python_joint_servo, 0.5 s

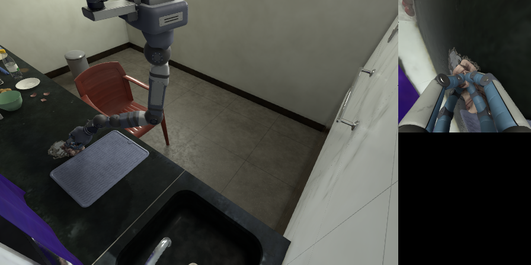R joints 41 2 91 0 -41 -135, 390 -332 22, 60 -51 -62, 13 82 -55, 3, tips 0 -8 146, 10 1 146, 0 11 146, -11 2 147. Torso joints 409. Base. Camera 506 671 922, -54 -45 -71, -68 73 5
arm.servo_j([0.707, 0.035, 1.582, -0.007, -0.712, -2.349])
arm.gripper.move(0.003)
arm.move_thumb(0.000, -0.008, 0.146)
arm.move_index(0.010, 0.001, 0.146)
arm.move_middle(0.000, 0.011, 0.146)
arm.move_ring(-0.011, 0.002, 0.147)
torso.move(0.409)
base.move(0.000, 0.000, 0.000)

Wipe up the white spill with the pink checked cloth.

arm.servo_j([0.630, 0.136, 1.447, -0.002, -0.683, -2.346])
arm.gripper.move(0.000)
arm.move_thumb(0.000, 0.021, 0.125)
arm.move_index(-0.028, 0.000, 0.113)
arm.move_middle(0.000, -0.026, 0.115)
arm.move_ring(0.031, 0.000, 0.111)
